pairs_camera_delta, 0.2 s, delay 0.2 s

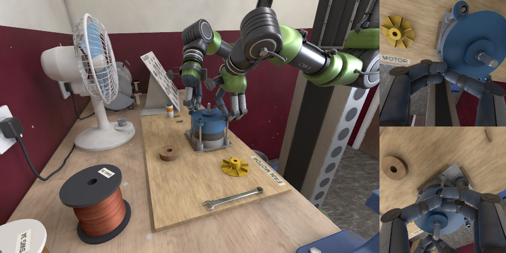R 10 -52 587, 3 91 41, 29 -40 87, 0, tips 0 -10 128, 12 8 131, -12 3 128. L 110 -25 529, -1 86 51, -42 -47 78, 0, tips 0 11 128, 12 -2 129, -12 -7 131. Base. Camera 322, -3 -90 -44

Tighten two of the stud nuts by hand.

R: position x=+0 y=+0 z=+3 rotation rx=-1.8 ry=-28.7 rz=-14.3 grip=+2 thumb thumb_x=+0 thumb_y=-1 thumb_z=+0 index index_x=+0 index_y=+1 index_z=+0 middle middle_x=+0 middle_y=+3 middle_z=+1 | L: position x=+2 y=+2 z=-2 rotation rx=-0.5 ry=-28.7 rz=-14.0 grip=+4 thumb thumb_x=+0 thumb_y=+1 thumb_z=+2 index index_x=+0 index_y=-8 index_z=+1 middle middle_x=+0 middle_y=-3 middle_z=-1 | base forward=+0 left=+0 turn_left=+0.0
